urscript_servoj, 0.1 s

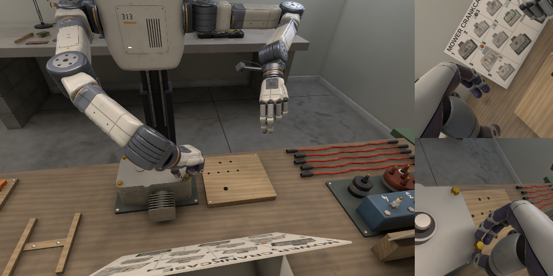R joints 76 -6 -86 34 119 -83 -95, 564 101 118, -3 4 -100, -64 76 5, 17, tips 15 31 124, 24 63 125, 6 63 126, -10 40 66, -22 39 59. L joints 87 93 -99 127 51 -34 24, 489 360 218, 32 10 -94, -86 44 -25, 50, tips 15 -15 124, 24 -79 126, 6 -79 125, -10 -40 66, -21 -39 60. Torso joints 784. Base. Camera 991 80 604, -76 14 -63, 16 99 3
servoj([1.3346, -0.1111, -1.5093, 0.5892, 2.0684, -1.4519, -1.6579]) # right
rq_move(210) # right
set_thumb([0.015, 0.031, 0.124]) # right
set_index([0.024, 0.063, 0.125]) # right
set_middle([0.006, 0.063, 0.126]) # right
set_ring([-0.010, 0.040, 0.066]) # right
set_little([-0.022, 0.039, 0.059]) # right
servoj([1.5255, 1.6173, -1.7236, 2.2202, 0.8968, -0.5977, 0.4235]) # left
rq_move(123) # left
set_thumb([0.015, -0.015, 0.124]) # left
set_index([0.024, -0.079, 0.126]) # left
set_middle([0.006, -0.079, 0.125]) # left
set_ring([-0.010, -0.040, 0.066]) # left
set_little([-0.021, -0.039, 0.060]) # left
set_torso([0.784])
set_base([0.000, 0.000, 0.0000])

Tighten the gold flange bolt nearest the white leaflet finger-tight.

servoj([1.3257, -0.1146, -1.5107, 0.5786, 2.0664, -1.4460, -1.6641]) # right
rq_move(233) # right
set_thumb([0.015, 0.035, 0.124]) # right
set_index([0.024, 0.058, 0.125]) # right
set_middle([0.006, 0.058, 0.125]) # right
set_little([-0.022, 0.040, 0.059]) # right
servoj([1.5257, 1.6147, -1.7233, 2.2158, 0.9009, -0.5971, 0.4202]) # left
set_index([0.023, -0.080, 0.126]) # left
set_middle([0.006, -0.080, 0.125]) # left
set_ring([-0.010, -0.040, 0.065]) # left
set_little([-0.021, -0.039, 0.059]) # left
set_base([0.000, 0.000, 0.0003])
